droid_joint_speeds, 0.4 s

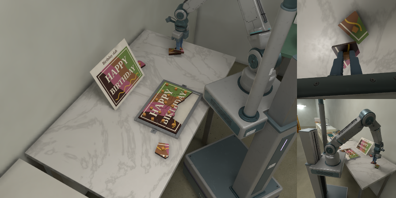R joints 6 40 30 108 -31 40 14, 530 144 80, 1 0 -100, 48 -88 1, 12. Torso joints 592. Base. Camera -635 915 1124, 61 -30 -73, -44 -90 0

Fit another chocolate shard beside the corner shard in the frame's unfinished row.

[-0.26, -0.23, 0.21, 0.58, -0.28, -0.26, 0.01, 0.90, 0.002, 0.000, 0.000, 0.000]
